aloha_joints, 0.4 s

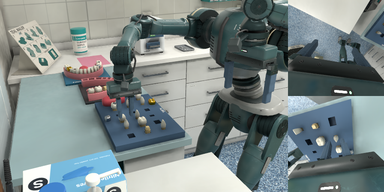R joints 98 8 -106 62 -76 81 -27, 559 -33 84, 0 0 -100, 98 -20 0, 29. L joints 120 68 -95 108 -72 108 -137, 391 329 251, 0 0 -100, 0 -100 0, 110. Torso joints 421. Base. Camera 953 765 530, -47 -79 -40, -85 52 -3
[2.095, 1.178, -1.664, 1.884, -1.251, 1.877, -2.394, 1.00, 1.712, 0.141, -1.847, 1.075, -1.321, 1.412, -0.477, 0.27, 0.421, 0.000, 0.000, 0.000]

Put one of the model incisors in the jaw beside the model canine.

[2.095, 1.178, -1.664, 1.884, -1.251, 1.877, -2.394, 1.00, 1.707, 0.144, -1.850, 1.079, -1.325, 1.405, -0.470, 0.27, 0.421, 0.000, 0.000, 0.000]
